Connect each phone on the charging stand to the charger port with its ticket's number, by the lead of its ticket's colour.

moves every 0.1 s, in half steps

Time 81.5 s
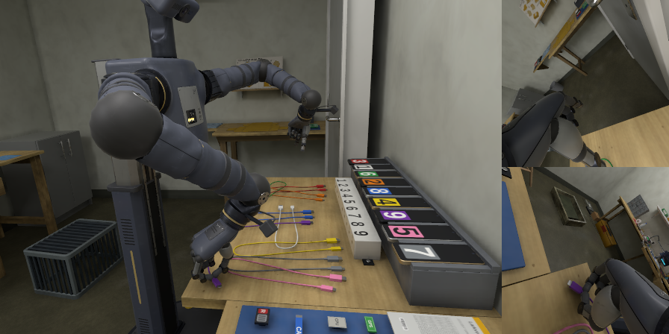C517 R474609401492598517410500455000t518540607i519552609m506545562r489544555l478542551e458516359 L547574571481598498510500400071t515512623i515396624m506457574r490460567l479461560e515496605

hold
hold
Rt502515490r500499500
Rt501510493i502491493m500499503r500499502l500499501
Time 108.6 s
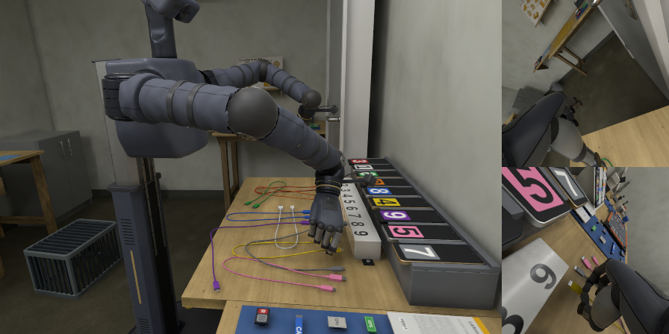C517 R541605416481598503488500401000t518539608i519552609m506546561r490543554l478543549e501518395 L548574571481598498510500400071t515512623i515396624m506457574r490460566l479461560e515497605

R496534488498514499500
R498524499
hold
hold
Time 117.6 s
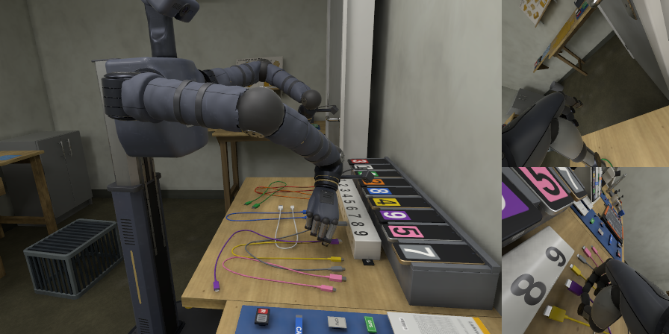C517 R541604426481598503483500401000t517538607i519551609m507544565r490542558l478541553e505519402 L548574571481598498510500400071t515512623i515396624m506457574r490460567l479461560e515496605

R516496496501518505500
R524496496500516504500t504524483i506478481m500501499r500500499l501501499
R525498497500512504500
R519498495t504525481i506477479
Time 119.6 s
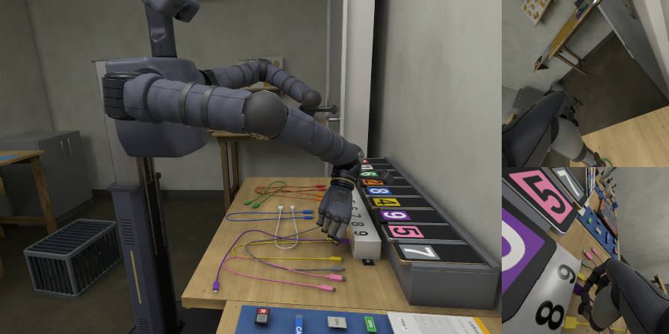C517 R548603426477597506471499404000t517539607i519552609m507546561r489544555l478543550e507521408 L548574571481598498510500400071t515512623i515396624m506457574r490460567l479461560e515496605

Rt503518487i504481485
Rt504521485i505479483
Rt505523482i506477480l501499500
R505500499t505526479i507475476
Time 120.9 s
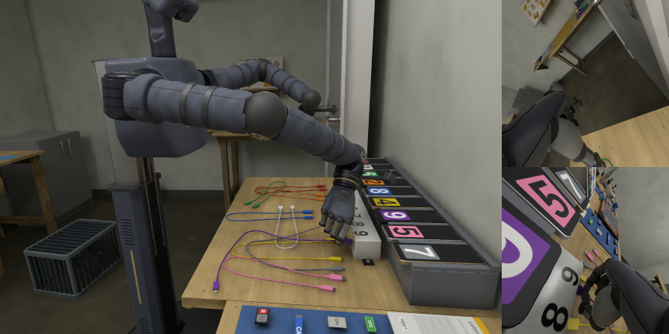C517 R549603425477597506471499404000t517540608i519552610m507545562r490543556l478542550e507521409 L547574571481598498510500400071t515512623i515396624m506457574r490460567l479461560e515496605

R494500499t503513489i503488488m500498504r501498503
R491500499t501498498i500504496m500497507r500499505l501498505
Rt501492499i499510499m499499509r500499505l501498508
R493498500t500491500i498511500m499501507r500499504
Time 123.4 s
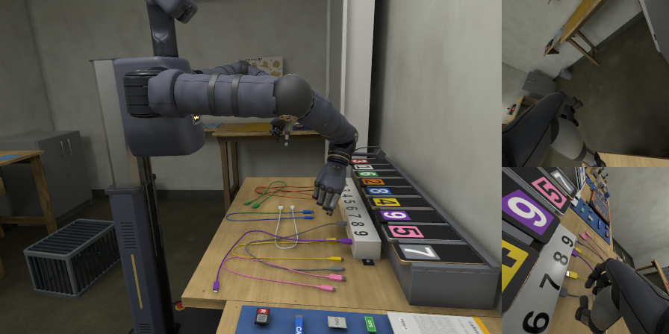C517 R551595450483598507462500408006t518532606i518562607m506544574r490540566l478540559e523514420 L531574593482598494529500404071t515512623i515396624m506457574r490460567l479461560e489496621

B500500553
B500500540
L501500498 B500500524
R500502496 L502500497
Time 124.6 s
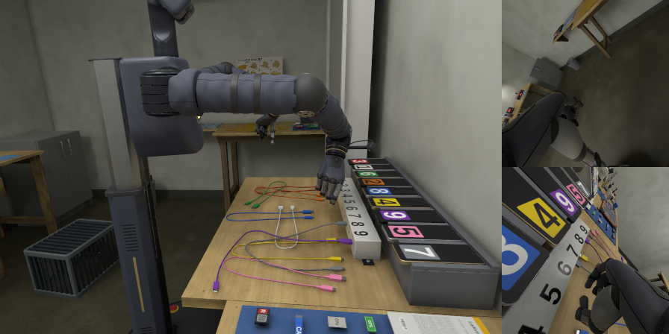C517 R556595468482598505475500403006t518532606i518562607m506544574r490540566l478540559e532514432 L515574607483598492543500410071t515512623i515396624m506457574r490460567l479461560e473496628

R485500459500502500500
R475500429500504500500
R466500405500504500500
R460500388500506500500
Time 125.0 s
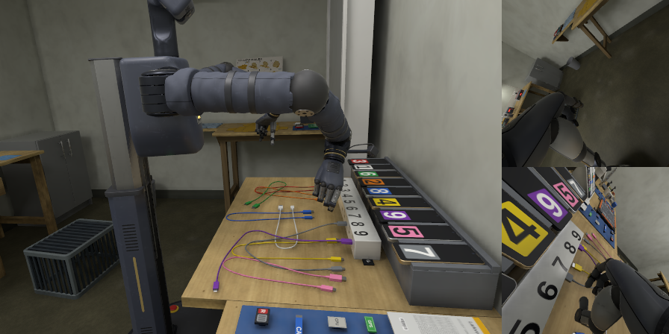C517 R552595457482598505474500404008t518530606i518563608m506544574r490540566l478540559e529511418 L515574607483598492543500410071t515512623i515396624m506457574r490460567l479461560e473496628

R457498381500506500500
R456498378499506502500
R458500379499506502500
R458500379499506502500
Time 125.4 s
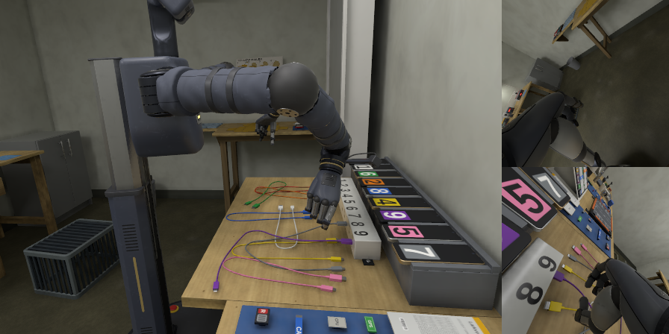C517 R542595428482598506469500405008t518530606i518563608m506544574r490540566l478540559e518508394 L515574607483598492543500410071t515512623i515396624m506457574r490460567l479461560e473496628

R458500384500506500500e430486414
R462500396500506500500e432488427
R466502412499504502500e441494443
R479514441499504502500
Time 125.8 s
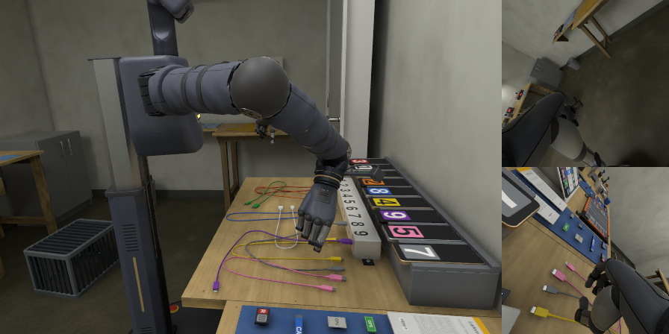C517 R533595405482598507465500406008t518530606i518563608m506544574r490540566l478540559e503506378 L515574607483598492543500410071t515512623i515396624m506457574r490460567l479461560e473496628

R490524471
R497518489
hold
hold
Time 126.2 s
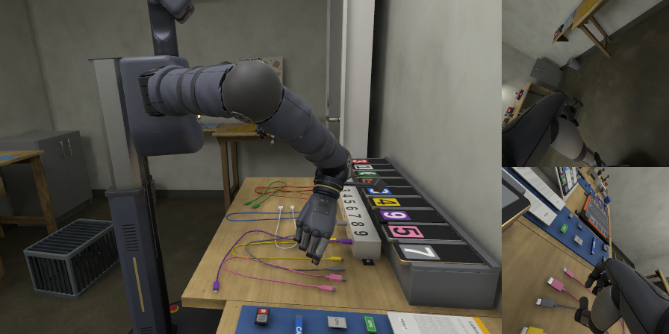C517 R532599401482598507464500407008t518530606i518563608m506544574r490540566l478540559e501508376 L515574607483598492543500410071t515512623i515396624m506457574r490460567l479461560e473496628

hold
R508510495503496499500
R517522491507492497500
R519536488509492496500
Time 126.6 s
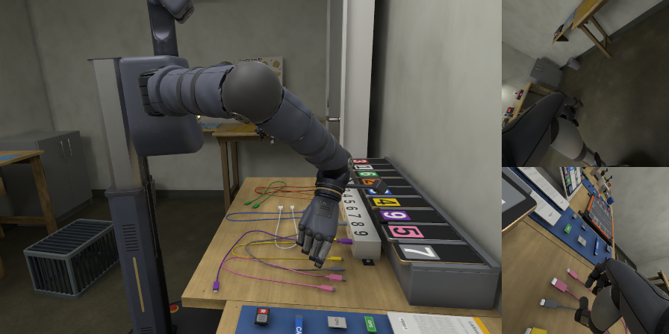C517 R534601400483598509467503406008t518530606i518563608m506544574r490540566l478540559e501508376 L515574607483598492543500410071t515512623i515396624m506457574r490460567l479461560e473496628

R518542490508492498500e495528497
R510534494504494498500
R504522498501498498500
R500516500
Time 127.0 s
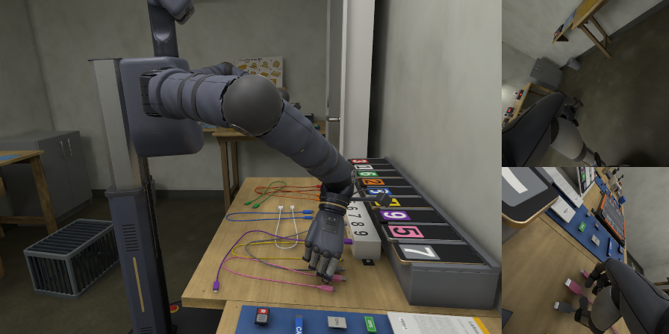C517 R536608399484598512471507405008t518530606i518563608m506544574r490540566l478540559e501513376 L515574607483598492543500410071t515512623i515396624m506457574r490460567l479461560e473496628

R500514500
R500508500
hold
Ri500500501
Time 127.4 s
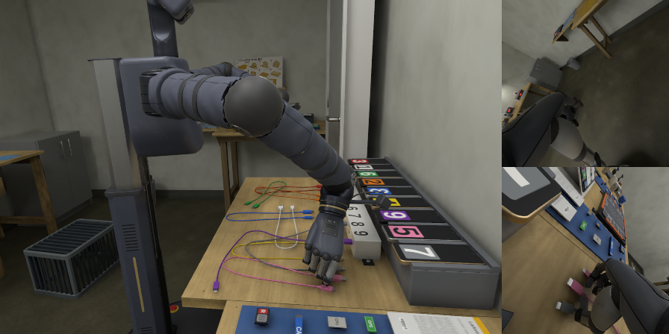C517 R536609399484598511471506405008t518530606i518563607m506544574r490540566l478540559e502514377 L515574607483598492543500410071t515512623i515396624m506457574r490460567l479461560e473496628

Rt500504500i500497501
Rt500505500i501496501
Ri501495500
Ri501495500
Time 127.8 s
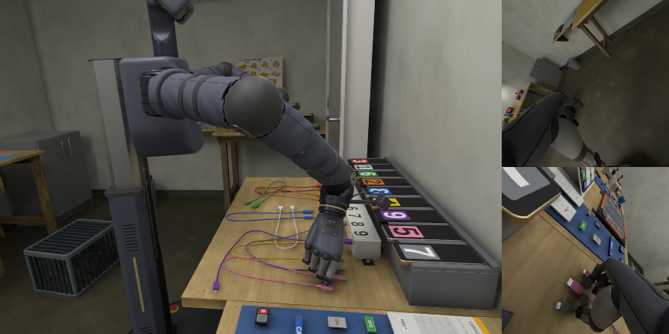C517 R536609399484598511471506405001t518535606i519559607m506544574r490540566l478540559e502514377 L515574607483598492543500410071t515512623i515396624m506457574r490460567l479461560e473496628

Rt500501500i500495500
Rt500501500i500496501
Rt500502500i500496501
Rt500503500i501496500
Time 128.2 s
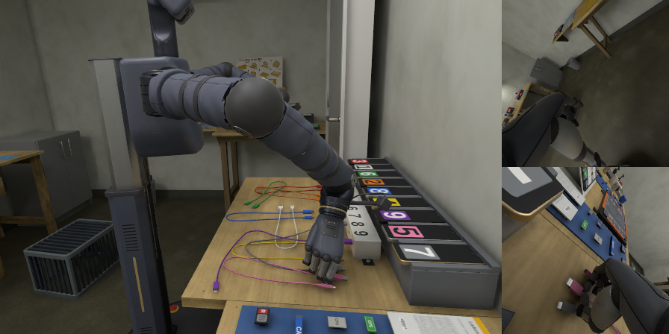C517 R536610399484598512471506405000t518537606i519554608m506544574r490540566l478540559e502514377 L515574607483598492543500410071t515512623i515396624m506457574r490460567l479461560e473496628

Rt500503500
Rt500502498i500497497
Ri500497498m500500498r500500498l501500499
Rt501504498i501495498m500500497l501500498
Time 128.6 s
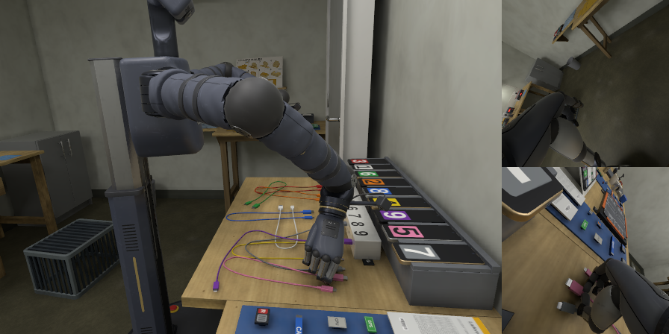C517 R536610399484598512471507405000t518537606i519552607m506544574r490540566l479540559e502514377 L515574607483598492543500410071t515512623i515396624m506457574r490460567l479461560e473496628

Ri501495498m500500497r500500497l500500498
R500500500t501505498i501495497m500500497l500500498
Rt500507497i501494496m500500497r500501497l500500498
Ri501493496m500500497l500501498
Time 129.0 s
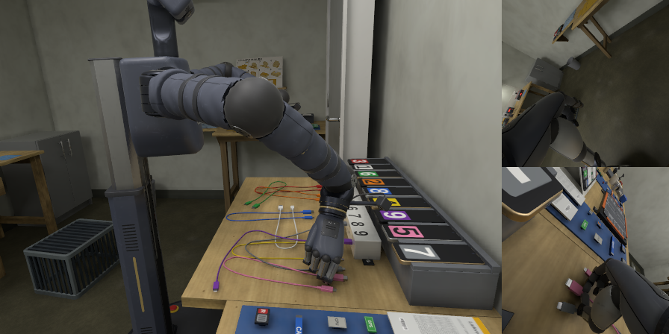C517 R536610399484598512471507405000t518537606i519552608m506544569r490540562l479540556e502514377 L515574607483598492543500410071t515512623i515396624m506457574r490460567l479461560e473496628

Rt501508496r500501498l500501498
Ri502492495m500500498r500501498
Rt501509495i502491494l500500499
hold
Rt501511495i502490494m500500498r500501498l500500499
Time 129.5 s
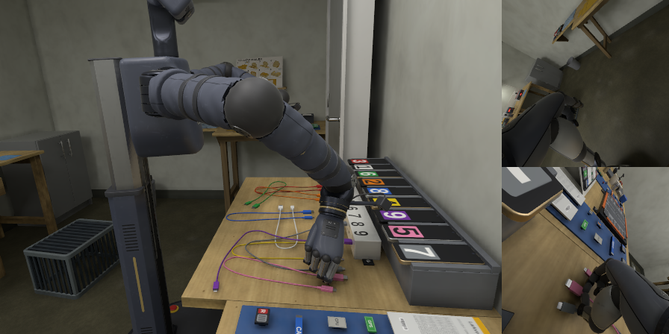C517 R536610399484598512471507405000t517537606i519551608m506544567r490542560l478541554e502514377 L515574607483598492543500410071t515512623i515396624m506457574r490460567l479461560e473496628

hold
Rt501512494i502489493m500501498l501501498
R500498500t502513493i503488492r499500499
R500482500497500501500
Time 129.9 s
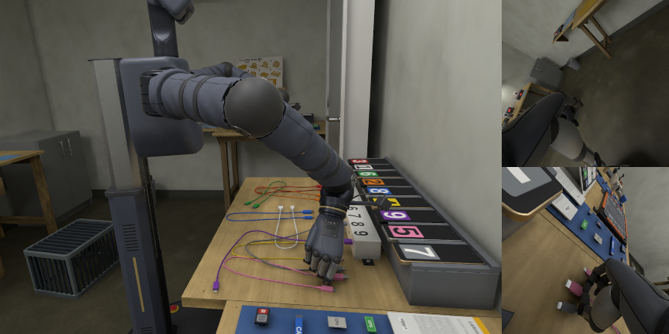C517 R536610399484598512471507405000t517538607i519551608m506545564r490542558l479541552e502514377 L515574607483598492543500410071t515512623i515396624m506457574r490460567l479461560e473496628

R501462503495498501500t502514492i503487491m500500499r500501499l500500499
R502448520492498502500
R504444544492498502500
R508462572496496502500t503515490i504486489m500500499r500500499
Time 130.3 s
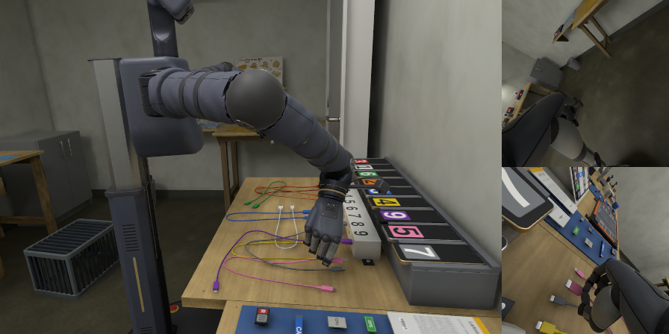C517 R537601401483598507472502404000t517538607i519551608m506545564r490543557l478541551e504510378 L515574607483598492543500410071t515512623i515396624m506457574r490460567l479461560e473496628

R510486592500494500500t502514491i503486490
R510498608503494499500
R511500618503496499500e563506575
R512500624503496499500i503487490
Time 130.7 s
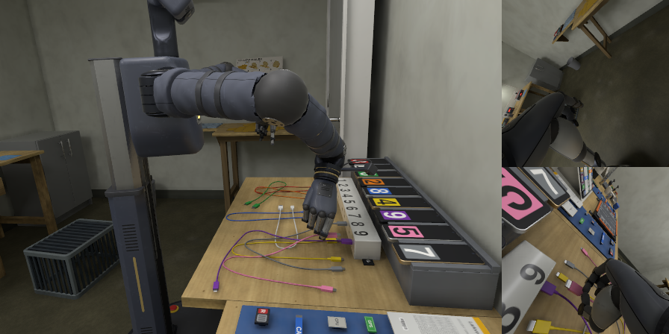C517 R539598426482598506476502403000t517538607i519551608m506545563r490543556l478541551e515511391 L515574607483598492543500410071t515512623i515396624m506457574r490460567l479461560e473496628

R512500624504494500500
R512500624504494500500t502515490i503486489
R511500621504494500500t502514492i503487491
R513500619505494499500t502515490i503486489
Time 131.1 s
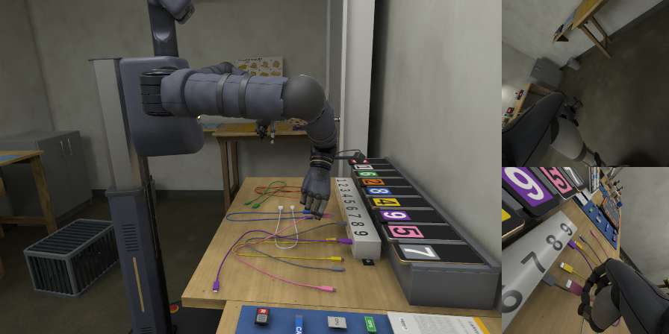C517 R542598453482598508480504402000t517538607i519551608m506545563r490543556l478541551e526515411 L515574607483598492543500410071t515512623i515396624m506457574r490460567l479461560e473496628

R511502614504494498500t502515491i503486490
R515510595503496499500t503517489i504484488
R520520572503496499500t503519487i504482486
R523530539t504522485i505480484
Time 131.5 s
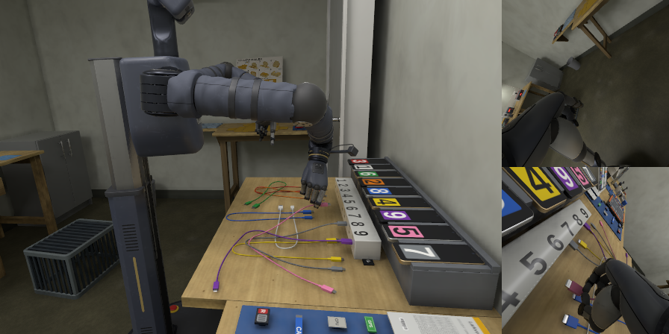C517 R545599473482598509483506402000t517538607i519551608m506545563r490543556l478541551e531519429 L515574607483598492543500410071t515512623i515396624m506457574r490460567l479461560e473496628

R523530512t504523484i505479482
R515520498t503519487i504482486l500501499
Rt502515490i503486489m500501499r499501499
Rt502514491i503486490
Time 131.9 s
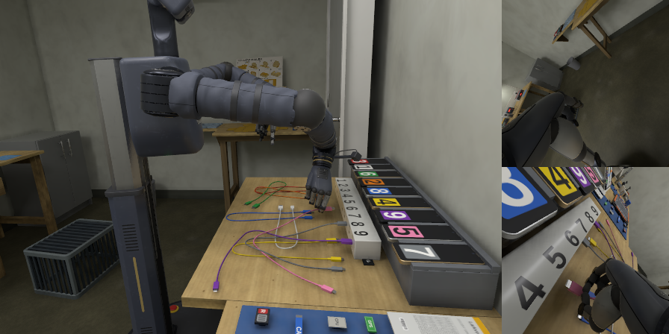C517 R549605476482598510484507402000t517538607i519551609m506545563r490543556l478542551e531522432 L515574607483598492543500410071t515512623i515396624m506457574r490460567l479461560e473496628

hold
hold
R507498497501508503500
R514496497500516507500
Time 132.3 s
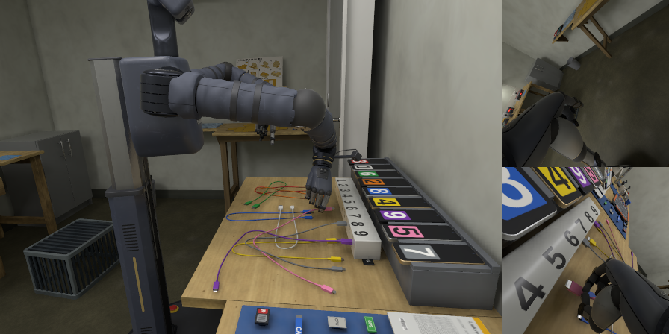C517 R549604476482598510482507402000t517538607i519551609m506546562r489544556l478542550e531522432 L515574607483598492543500410071t515512623i515396624m506457574r490460567l479461560e473496628

R521496496500516507500
R526498495501512505500
R524498496
R515500498500502500500
